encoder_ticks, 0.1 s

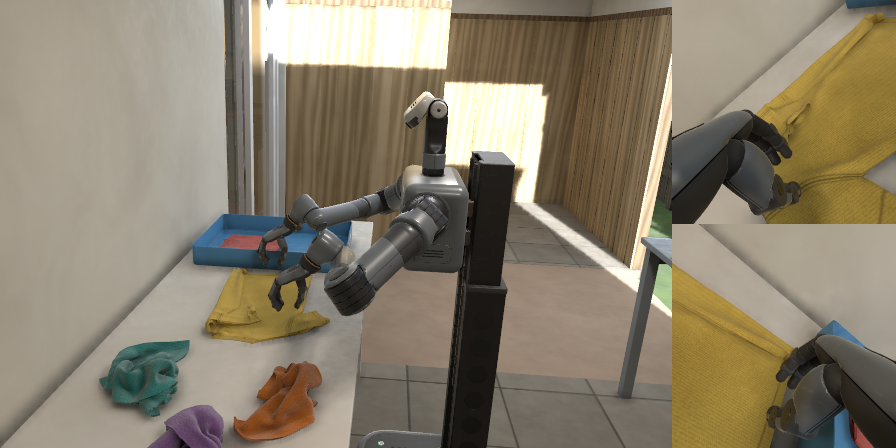R joints 19 63 -37 123 29 -68 57, 552 -238 868, 1 0 -100, 100 -1 1, 32, tips 17 24 123, 26 72 125, 6 74 124, -15 73 121. L joints 44 61 -75 139 17 -84 92, 441 87 866, 0 0 -100, -100 0 0, 31, tips 17 -25 123, 26 -71 124, 6 -74 124, -15 -73 121. Torso joints 629. Base. Camera 186 1628 1605, 8 -95 -30, -100 -9 3
2259,2763,1632,3443,2382,1276,2699,32,17,24,123,26,72,125,6,74,124,-15,73,121,2544,2743,1190,3632,2247,1096,3090,31,17,-25,123,26,-71,124,6,-74,124,-15,-73,121,629,0,0,2048

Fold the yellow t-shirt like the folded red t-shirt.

2202,2797,1654,3506,2368,1272,2722,32,17,23,123,26,70,125,6,72,124,-15,72,121,2517,2741,1180,3670,2215,1062,3102,27,17,-26,123,26,-70,124,6,-72,124,-15,-72,121,628,0,0,2048
